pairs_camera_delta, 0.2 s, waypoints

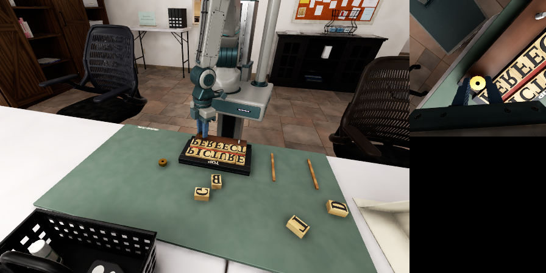R -9 -17 747, -1 82 57, 54 49 -69, 29. Base. Camera 476, 1 -82 -57

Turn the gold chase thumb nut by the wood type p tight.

position x=+0 y=-1 z=+1 rotation rx=-0.4 ry=+25.8 rz=+18.1 grip=-29 | base forward=+0 left=+0 turn_left=+0.0
